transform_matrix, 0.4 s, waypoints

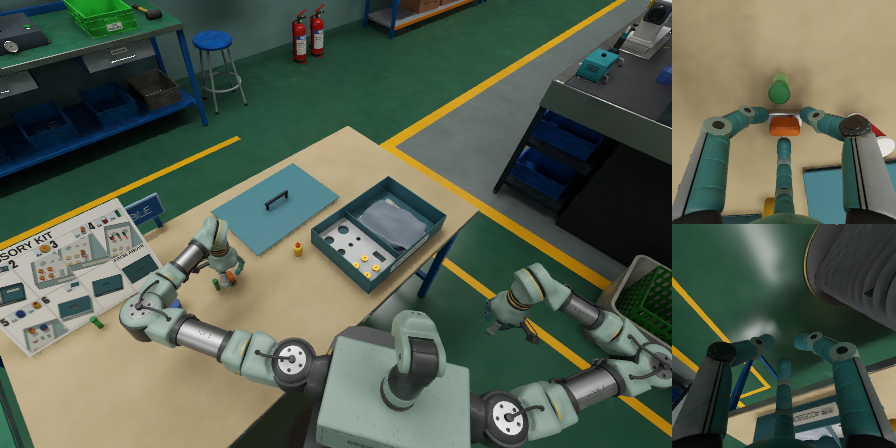R 330 -280 150, 0 0 -100, 1 100 0, 27, tips 0 -21 146, 19 11 147, -19 11 147. L 342 553 38, 0 0 -100, 18 98 0, 41, tips 0 29 147, 25 -14 147, -25 -14 147. Base. Camera -182 113 1062, 63 11 -77, 23 -97 5
right matrix: -1.000 0.010 0.005 0.330 0.010 1.000 -0.001 -0.280 -0.005 -0.001 -1.000 0.150; gripper: 0.027; thumb: 0.000 -0.021 0.146; index: 0.019 0.011 0.147; middle: -0.019 0.011 0.147
left matrix: -0.985 0.175 -0.002 0.342 0.175 0.985 -0.003 0.553 0.001 -0.003 -1.000 0.038; gripper: 0.041; thumb: 0.000 0.029 0.147; index: 0.025 -0.014 0.147; middle: -0.025 -0.014 0.147
base: 0.000 0.000 0.000

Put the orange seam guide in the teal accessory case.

right matrix: -1.000 0.010 0.005 0.330 0.010 1.000 0.000 -0.280 -0.005 0.000 -1.000 0.150; thumb: 0.000 -0.021 0.147
left matrix: -0.985 0.175 -0.001 0.343 0.175 0.985 -0.003 0.552 0.001 -0.003 -1.000 0.037; gripper: 0.032; thumb: 0.000 0.024 0.147; index: 0.020 -0.011 0.147; middle: -0.020 -0.012 0.147
